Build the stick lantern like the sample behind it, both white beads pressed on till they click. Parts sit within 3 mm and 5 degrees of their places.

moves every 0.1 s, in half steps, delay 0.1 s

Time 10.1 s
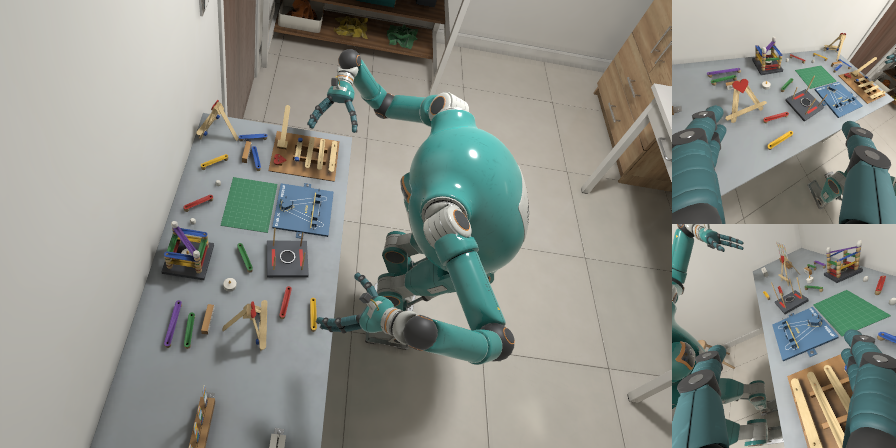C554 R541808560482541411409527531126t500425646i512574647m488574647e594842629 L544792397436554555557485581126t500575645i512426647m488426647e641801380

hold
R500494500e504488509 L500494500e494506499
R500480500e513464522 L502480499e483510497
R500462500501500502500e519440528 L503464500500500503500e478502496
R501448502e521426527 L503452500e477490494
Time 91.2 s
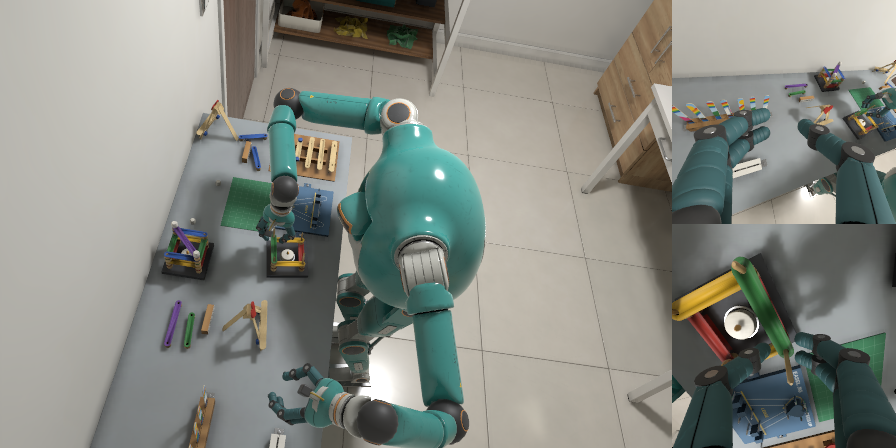C554 R502839471493600501404493528026t500476646i512520646m488520646e504775545 L509774338435563542540481590030t500524646i512477647m488477647e596789327

Rt500500499 L450546547492502479500e448496495
L451546552488500479500e444496497
L452546553486500480500e443492499
L455544554485500481500e446486499
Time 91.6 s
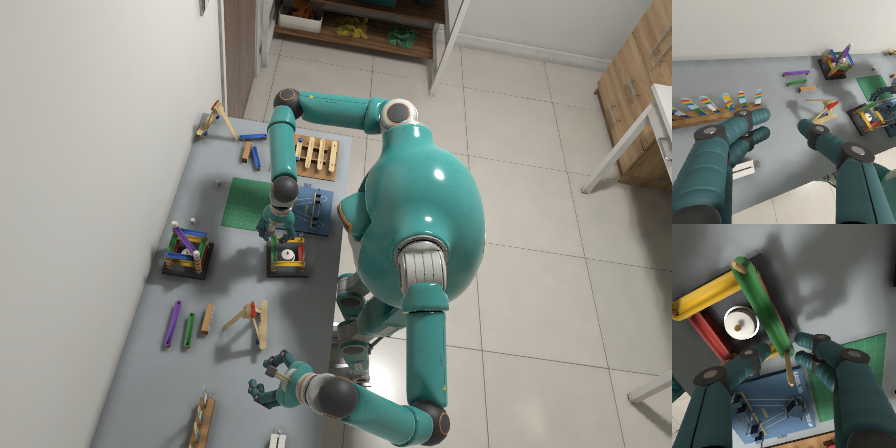C554 R502840471493600501404493528026t500477645i512520646m488520646e504776545 L498784348447576538539482590030t500524646i512477647m488477647e584787326

L458544551480500482500e444486500
Rt500500501 L463538548478498486500e445482502
L465538544478496486500e448482502
L471534539478496489500e453478503
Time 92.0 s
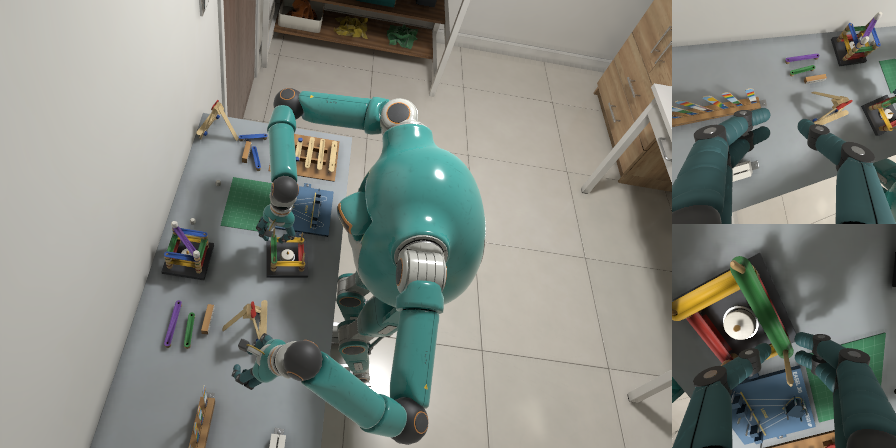C554 R502840471493600501404493528025t500477645i512520646m488520646e504776545 L489794359457587526536490593030t500524646i512477647m488477647e572783327

L474530533477496492500e456478504
L480526527477496494500e462476505
L483524521478494496500
L484516516479494498500
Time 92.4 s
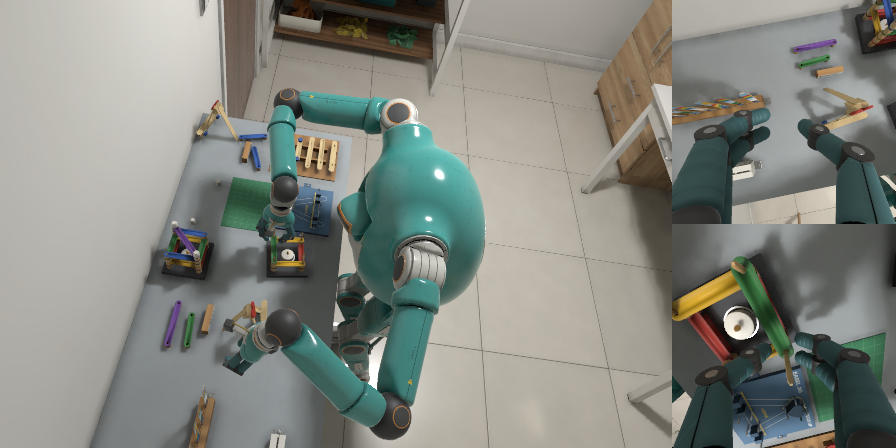C554 R502840471493600501404493528025t500478646i512520646m488520646e504775545 L484800366462592509533505594030t500524646i512477647m488477647e563778327

L486516512480496499500e472478505
L489512508483496500500e480478502
L492508506486496500500e482480503
L495506503488496501500e487484502
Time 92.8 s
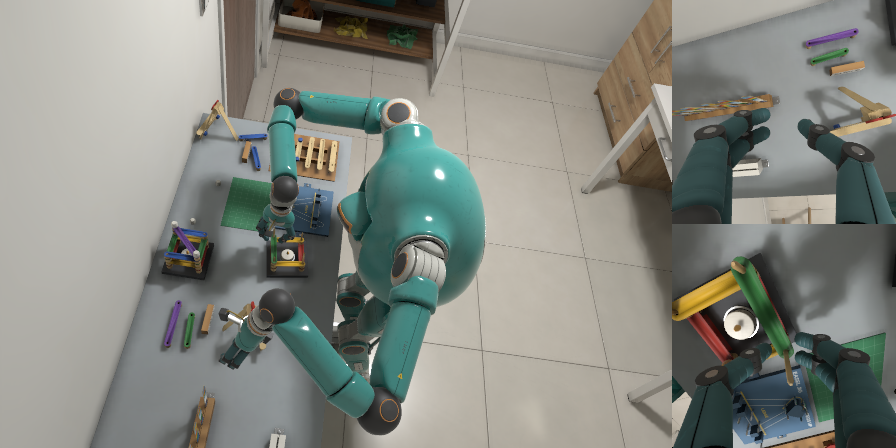C554 R502840471493600501404493528025t500478646i512520646m488520646e504776545 L482803368463593494530518594030t500524646i512477647m488477647e558774328

L497504502491496501500
L497504500494498502500
Rt500499500 L498502501496500501500
hold
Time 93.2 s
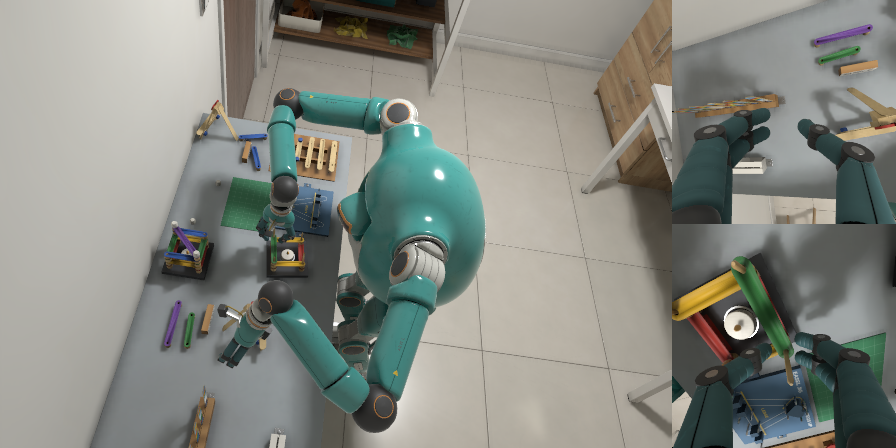C554 R502840471493600501404493528025t500478646i512520646m488520646e503776545 L481804368463592487528524593030t500524646i512477647m488477647e556773329

Rt500499500
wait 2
Rt500499501
R500500500t500495501i500503500m500503500 L497504502t500499500i500501500m500501500
R500486500 L487512506498504501500t500491497i500506498m500506498
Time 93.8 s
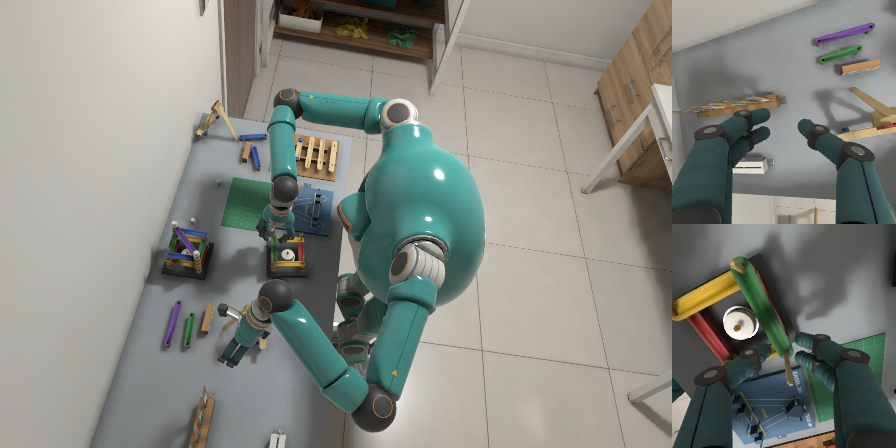C554 R502840471493600501404493528027t500477645i512520646m488520646e503776545 L481804368463592487528525593030t500524646i512477647m488477647e556773329

R500464500t500495500 L474526516496512498500t500499500i500501500m500501500
R500434500t500501500 L455544529493524493500t500490497i500507498m500507498
R499416508 L437562539490538485500t500501501i500499501m500499501
R491422529498498501500t500503500 L424572546492552474500t500502501i500499501m500499501
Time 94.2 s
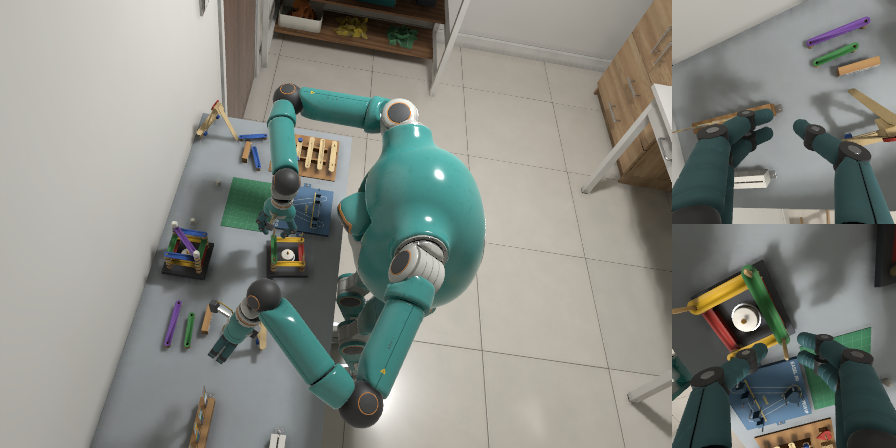C554 R502827471492600501404492528031t500474646i512523647m488522646e503769546 L472813374466593489545527585017t500516644i512482645m488482645e547779334

R481438557496496505500 L421576548495560465500i500498501m500498501
R472456586493492515500 L421576548499562460500
R469468605493488525500e561468618 L427574546502558462500
R465474615496486532500 L443572537504548471500t500501500
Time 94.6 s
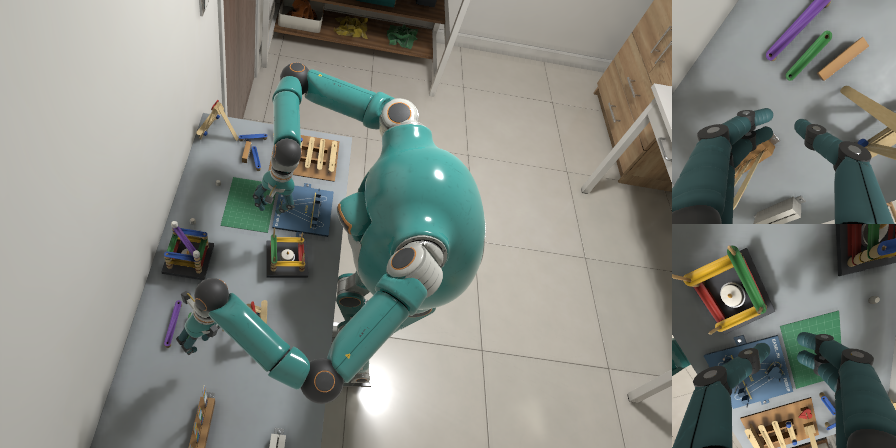C554 R496817488482598496404483524030t500476646i512523647m488522646e511761565 L456830384490600498583509556023t500520645i512480646m488480646e526784350

R465476617501484540500 L458568524503536481500
R467480616513486542500 L478554510500520490500
R467478616521488541500 L492534503500508497500
R463478614526488530500 L499516498
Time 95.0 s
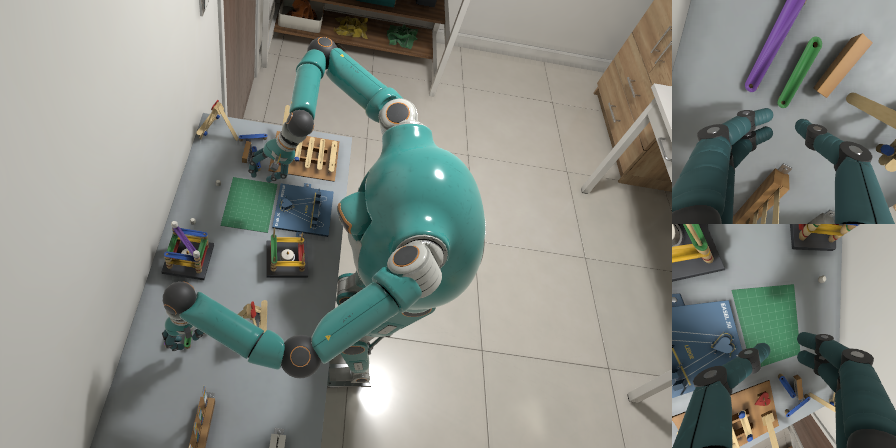C554 R487811513453589499412454511030t500476646i512523647m488522646e530755587 L450841388500600501592500540024t500521645i512480646m488480646e519786359

R463478611524490517500 L502506499500500500500
R466480605519494509500
R471482588511496505500
R479488561506496501500
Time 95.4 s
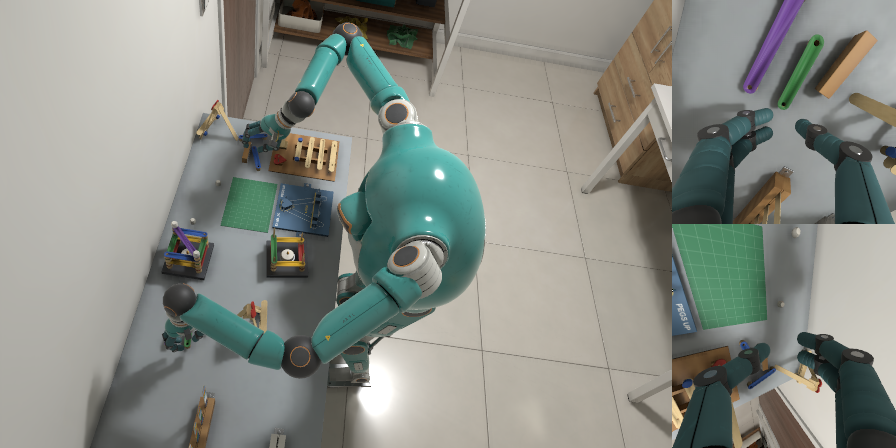C554 R480807535445583507416445499030t500476646i512523647m488522646e546749597 L450842388500600501592500540024t500521645i512480646m488480646e520787359

R488492535
R494498516
R498500504
hold
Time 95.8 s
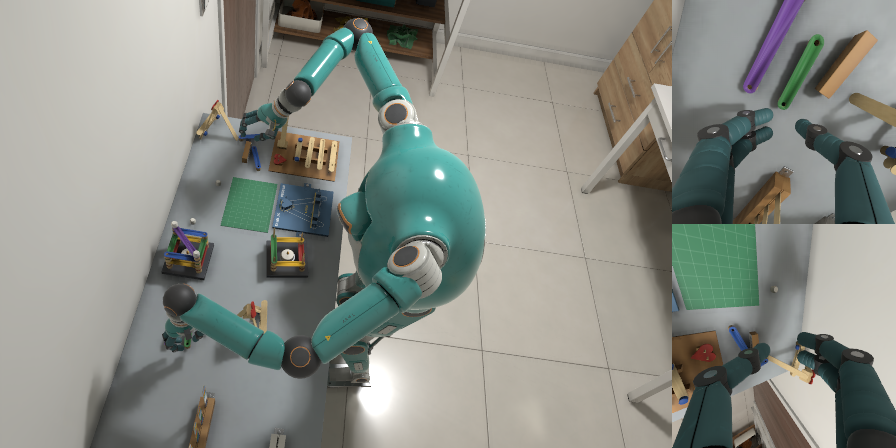C554 R478806540446584507416446498030t500476646i512523647m488522646e550748598 L450842388500600501592500540024t500521645i512480646m488480646e520787359

hold
L500506503
L497512507500502500500
L498522511500504500500
L498530514498504501500
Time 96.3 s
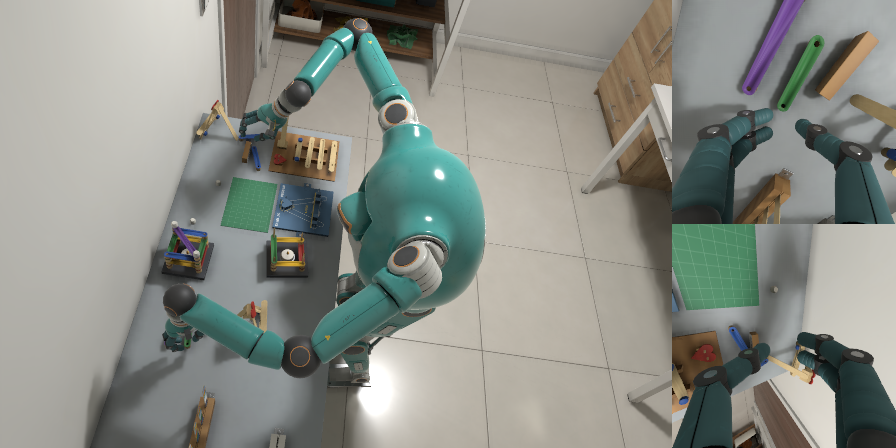C554 R478806539446584507416446498030t500476646i512523647m488522646e550748598 L450844389500600501592500539024t500521645i512480646m488480646e519788360

L498534511498504501500
L499534506
L500530503
L500526500
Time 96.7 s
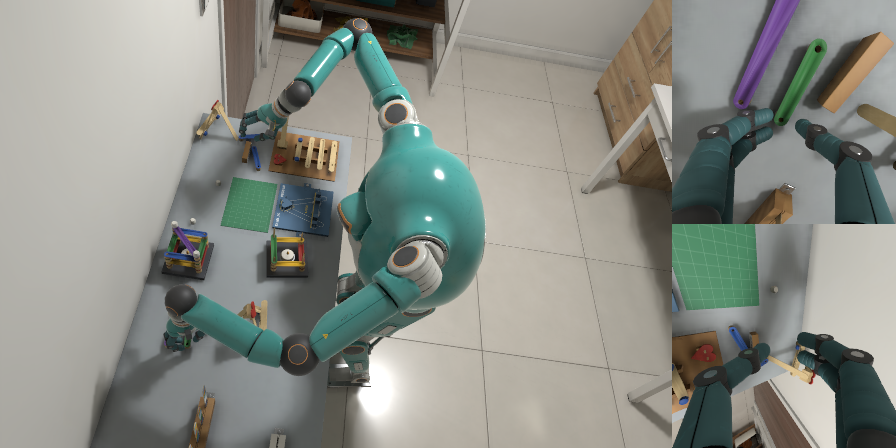C554 R478806539446584507416446498030t500476646i512523647m488522646e550748598 L450851391500600500593500537024t500521645i512480646m488480646e519791362

L499518498
L500512500
hold
hold
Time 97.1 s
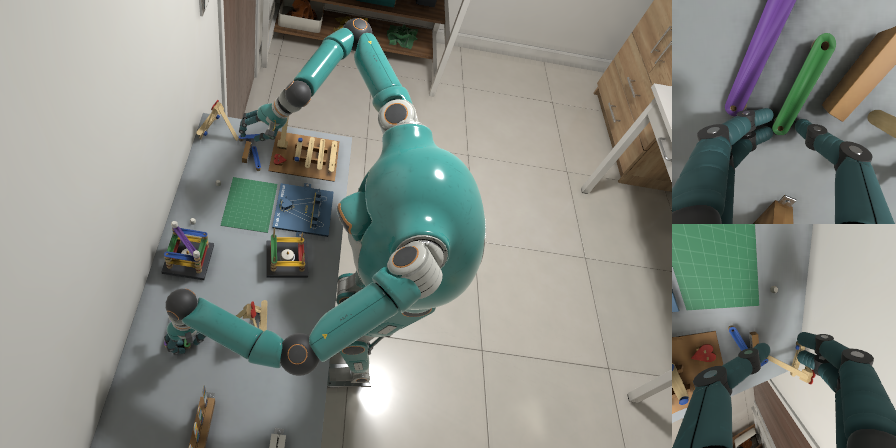C554 R478806539445584507416445498030t500476646i512523647m488522646e550748598 L450854391500600500593500537024t500521645i512480646m488480646e519792362

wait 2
Lt500496500i500505500m500505500
hold
Lt500496500
Lt500496500i500505500m500505500
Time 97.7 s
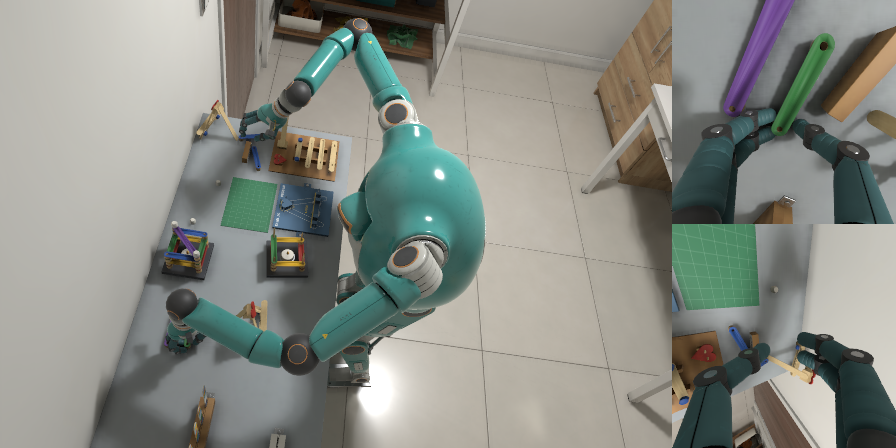C554 R478806539446584507416446498030t500476646i512523647m488522646e550748598 L450854391500600500593500537016t500518645i512484646m488484646e519792362

Lt500496500i500505500m500505500
Lt500496500i500505500m500505500
Lt500496500i500505500m500505500
Lt500501500i500502500m500505500
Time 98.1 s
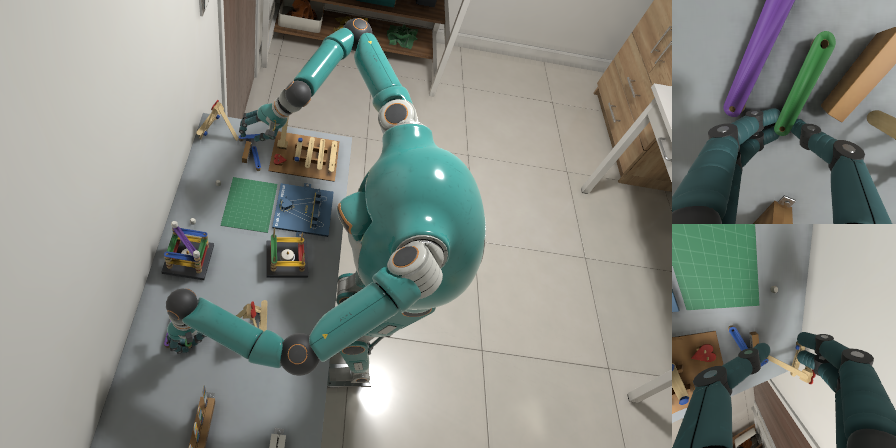C554 R478806539446584507416446498030t500476646i512523647m488522646e550748598 L450854391500600500593500537009t500515645i512489647m488489647e519792362

Lt500491496i500507497m500507497
Lt500481491i500514493m500513493
Lt500473486i500519490m500518490
Lt500475487
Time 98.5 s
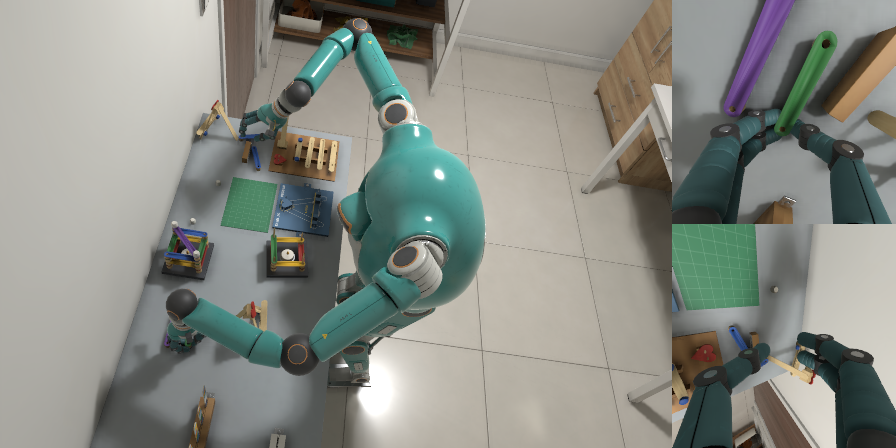C554 R478806539446584507416446498030t500476646i512523647m488522646e550748598 L450854391500600500593500537004t500512644i512491646m488491646e519792362

Li500519491m500519491
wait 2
L500484500
L501464504e498492497
Re502492499 L508436521501500504500e500486490
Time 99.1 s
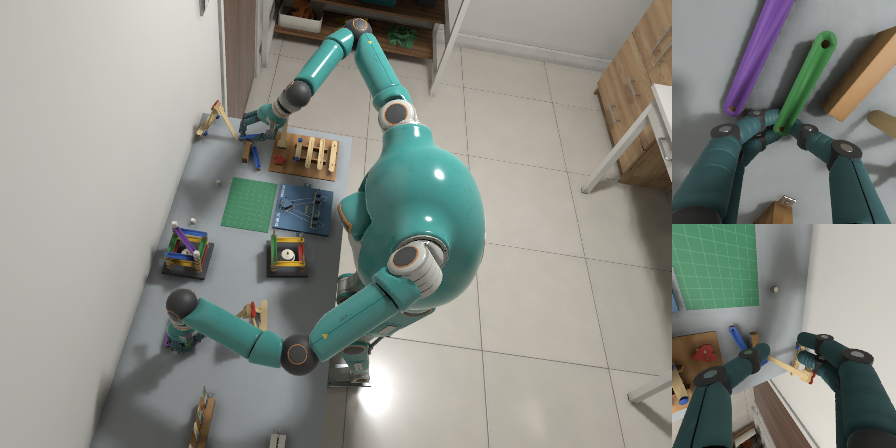C554 R478806539446584507416446498030t500476646i512523647m488522646e550748598 L450852391500600500593500537004t500512644i512491646m488491646e519791362

L518420539500500510500e506482481
L531422551500498524500
L543442558501498536500
L558454559503498542500
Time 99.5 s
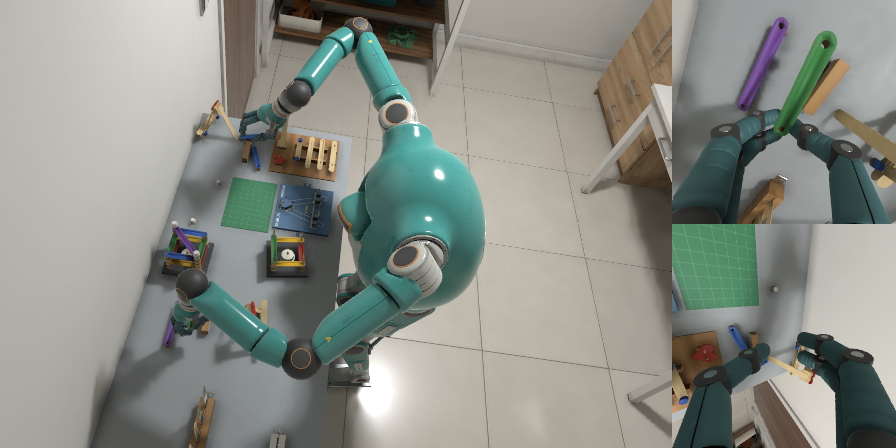C554 R478806540446584507416446498030t500476646i512523647m488522646e550747598 L454837400486599500592513538004t500512644i512491646m488491646e524789355

L570464558505500545500
L581470560508500546500e552526463
L591472563512500538500e544532476
L599474565514500524500
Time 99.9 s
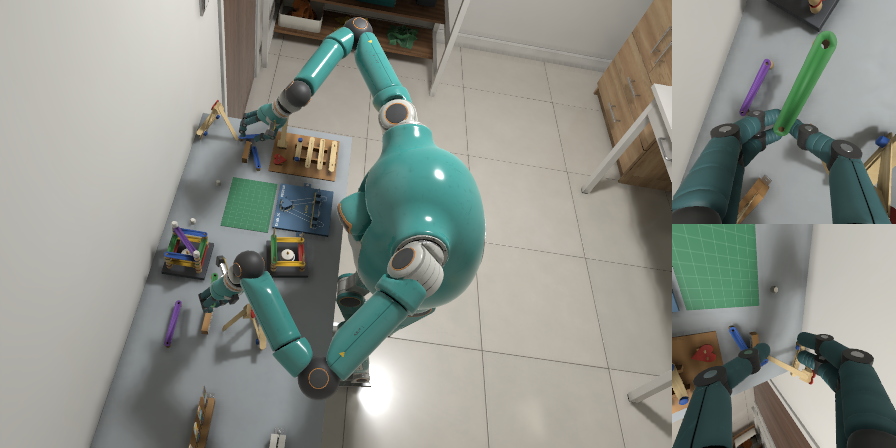C554 R478806539446584507416446498030t500476646i512523647m488522646e550747598 L469828412454589503582541540004t500511644i512491646m488491646e534794347

L602476565512500499500
L600476567507500475500
L597476566502498457500e431464548
L599476565498498448500e418426550
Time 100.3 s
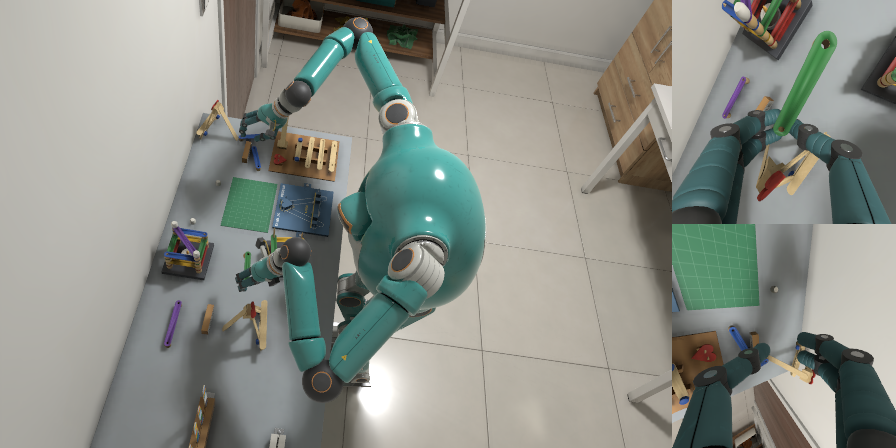C554 R478806539446584507416446498030t500476646i512523647m488522646e550747598 L491823426459591509583534544004t500511644i512491646m488491646e527793353

L598476563492498447500e416408558
L600478562490496454500e422406569
L600478562489496466500e431402575
L597484559491498480500e442422582
